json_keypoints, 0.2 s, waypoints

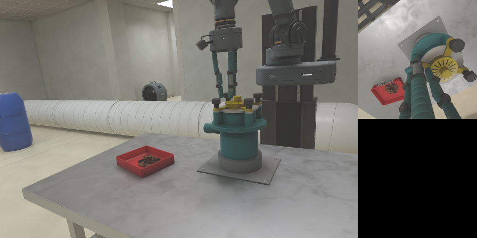R 472 -95 990, 0 0 -100, -17 99 0, 33. Camera 1204 191 1104, -81 -54 -23, -54 84 -9
{"arm": {"points": [472.6, -95.4, 1110.0, 476.8, -121.1, 989.9, 467.8, -69.0, 990.0]}}

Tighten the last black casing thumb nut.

{"arm": {"points": [473.1, -96.6, 1109.9, 489.4, -121.3, 989.8, 456.0, -71.4, 990.1]}}
